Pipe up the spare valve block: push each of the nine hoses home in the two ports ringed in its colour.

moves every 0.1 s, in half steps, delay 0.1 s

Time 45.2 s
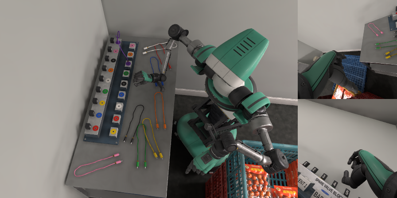C559 R468820468408518466484402491011t517528607i517566608m506543574r490540566l479539560e536792555 L552774325500600501586500551072t515512623i516395624m506457574r490460566l478461560e640777329

R499506423474500473500
R500506425476502470500
R499502428478504469500
R500504429480504468500
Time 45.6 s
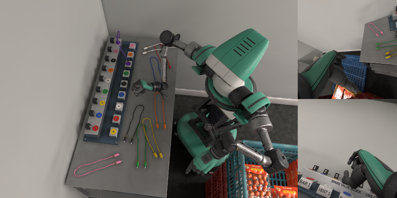C559 R468822452412530462464407510011t517528607i517566608m506543574r490540566l479539560e524794542 L552774325500600501586500551072t515512623i516395624m506457574r490460566l478461560e640777329

R498504430482502467500
R499506432483502466500
R498506435487504464500e468494442
R497506437489504463500e471490443
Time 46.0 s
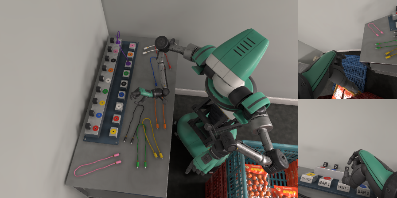C559 R468824437421545458443421523011t517528607i517566608m506543574r490540566l479539560e516794530 L552774325500600501586500551072t515512623i516395624m506457574r490460566l478461560e640777329

R497506437489504463500
R498510439490502462500
R497508440495502462500
R498510442497502461500
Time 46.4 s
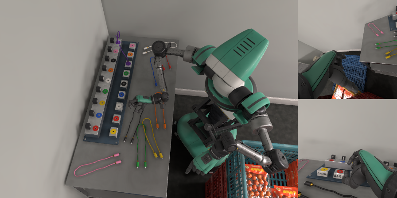C559 R467826423435562456424442530011t517528607i517566608m506543574r490540566l479539560e511794518 L552774324500600501586500551072t515512623i516395624m506457574r490460566l478461560e640777329

R498510442497500461500
R496512443497500461500e490490453
R497514445499498462500e491488455
R496516443499498462500e493494454
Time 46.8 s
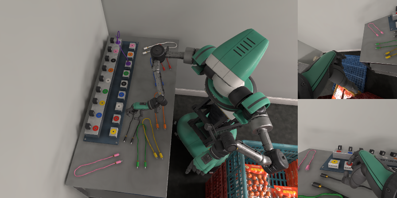C559 R467830409458578454410470531011t517528607i517566608m506543574r490540566l479539560e509792508 L552774325500600501586500551072t515512623i516395624m506457574r490460566l478461560e640777329

R496524438501498461500e494502444
R496532431502496462500e496504436
R499548428501496470500
R498562430501496477500
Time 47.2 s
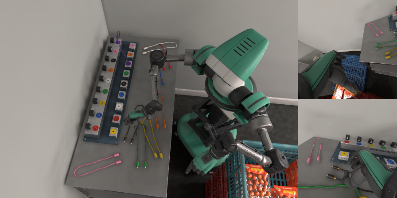C559 R467836396479587454405492529011t517528607i517566608m506543574r490540566l479539560e508794494 L552774325500600501586500551072t515512623i516395624m506457574r490460566l478461560e640777329

R498564451500498488500
R501556477
R502534495
hold
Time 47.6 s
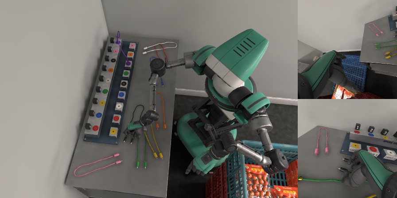C559 R467849387487588455404500528011t517528607i517566608m506543574r490540566l479539560e510799487 L552774324500600501586500551072t515512623i516395624m506457574r490460566l478461560e640777329

R498500501500500500500
hold
hold
R503502501
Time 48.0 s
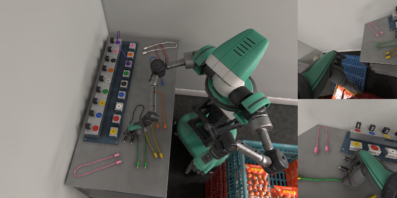C559 R467849387487588455404500528011t517528607i517566608m506543574r490540566l479539560e510799487 L552774325500600501586500551072t515512623i516395624m506457574r490460566l478461560e640777329

R505504502
R504510500
R502514499e501500497
R500516500
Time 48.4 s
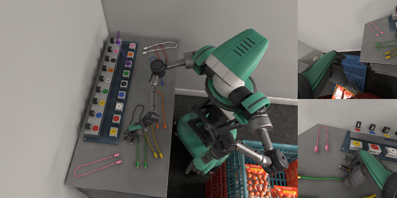C559 R468851387487588455404500528011t517528607i517566608m506543574r490540566l479539560e510799486 L552774325500600501586500551072t515512623i516395624m506457574r490460566l478461560e640777329

R500512500498500501500
hold
R501502502
hold
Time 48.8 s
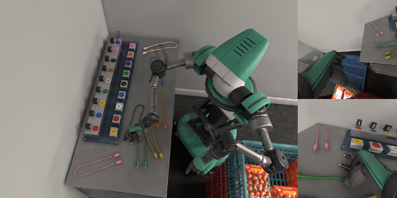C559 R468853387486588454404500528011t517528607i517566608m506543574r490540566l479539560e510800487 L552774325500600501586500551072t515512623i516395624m506457574r490460566l478461560e640777329

Rt500505500i500495500
R500500500
hold
Ri500495500
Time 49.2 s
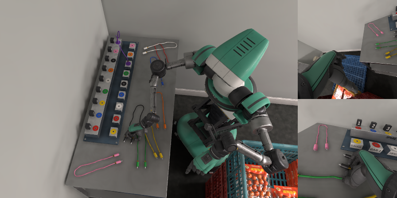C559 R468853387486588454404500528006t517532607i518562608m506543574r490540566l479539560e510800487 L552774325500600501586500551072t515512623i516395624m506457574r490460566l478461560e640777329

Ri500495500
Rt500502500i500499500
Rt501503497i501495497r500500499l500500499
Rt502515491i503486490m500500497r500500497l500500497
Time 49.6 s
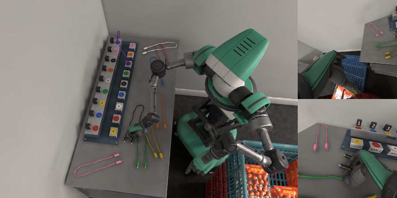C559 R468853387486588454404500528003t517533607i518560608m506543574r490540566l479539560e510800487 L552774325500600501586500551072t515512623i516395624m506457574r490460566l478461560e640777329

Rt504524483i506477482l501500497
Rt504526482i506476481m500500497r500500497
R500496500t504527482i505474481m500500497r500500497l501501497
R500490500t503523485i505477484m500500497
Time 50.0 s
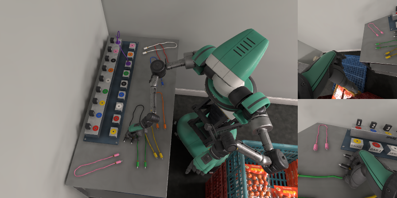C559 R468853387486588454404500528001t518535605i518559607m507543570r490540562l479539557e510800487 L552774325500600501586500551072t515512623i516395624m506457574r490460566l478461560e640777329

R502478499t502519489i505480487m500500497r500500497
R500464500t501514492i504483490m500500497r500500497l500500498
R501466502t501511494i503486492m500500497l500500498
R501480502m500500497r500501497l500500498
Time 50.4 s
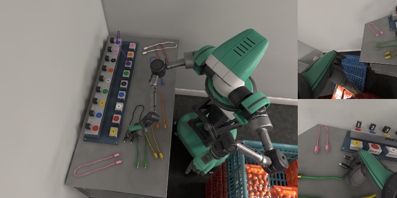C559 R468848387486588454404500528001t518535606i518558608m507543567r490540559l479540554e509798487 L552774324500600501586500551072t515512623i516395624m506457574r490460566l478461560e640777329

Rt501513493i503485491m500500497l500501498
hold
Rt501512494i503487492m500501498r500501499
R500500500l500501499
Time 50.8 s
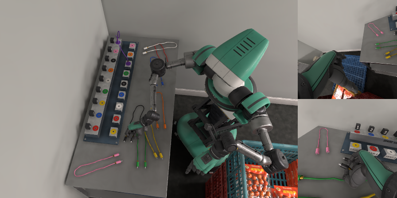C559 R468847387486588454404500528001t518535606i519558608m507544564r490541557l479541552e509798487 L552774325500600501586500551072t515512623i516395624m506457574r490460566l478461560e640777329

Rm500501499r499501499
hold
hold
hold
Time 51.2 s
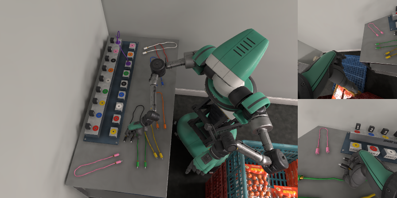C559 R468847387486588454404500528002t518535606i518558608m507545563r490542556l478542551e509798487 L552774325500600501586500551072t515512623i516395624m506457574r490460566l478461560e640777329

hold
R511476512
R524452528503498501500e493472529
R539436545511492499500t501514492i503485490r500501500
R548436558518486495500t501516490i504483488
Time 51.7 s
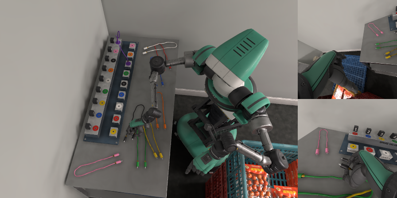C559 R473839393488589456403499525002t518535606i519558608m507545563r490542556l478542551e508793493 L552774324500600501586500551072t515512623i516395624m506457574r490460566l478461560e640777329

R550438566524482494500t502519488i504480486
R549442569528480493500t502522486i504478483
R549446571531478494500t503524484i506476481e503458546
R548446574532476496500t503526481i506474478
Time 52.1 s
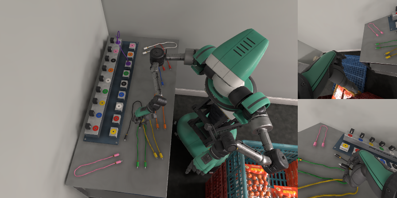C559 R484827407496596473401499512002t518535606i519558608m507545563r490543556l478542551e508786504 L552774325500600501586500551072t515512623i516395624m506457574r490460566l478461560e640777329

R544448579531476499500
R541450582531476499500
R538452584531478499500t503526482
R531456586532478500500
